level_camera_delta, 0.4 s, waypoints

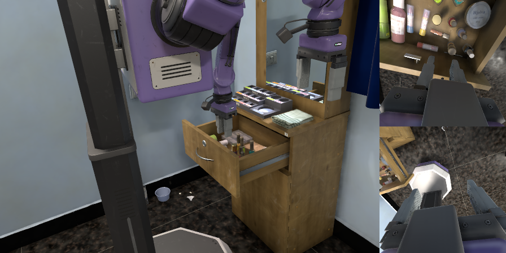R 276 240 677, 0 100 0, 33 0 -95, 94. L 83 498 1022, 0 100 0, 54 0 -84, 33. Base. Camera 1159, -4 41 91, 100 9 0

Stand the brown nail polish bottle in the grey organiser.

R500500500 L512541473500494500500 B500500500
